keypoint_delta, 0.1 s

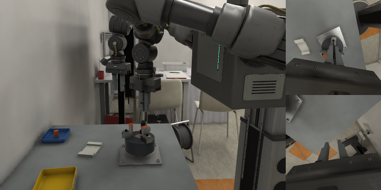R -113 255 1130, 0 100 0, -89 0 46, 26. L 8 279 891, 1 100 1, 82 0 -57, 4. Base. Camera 457, 0 25 97, 100 0 0

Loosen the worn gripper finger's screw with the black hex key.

R500500500 L499499503487501494512501503 B500500500
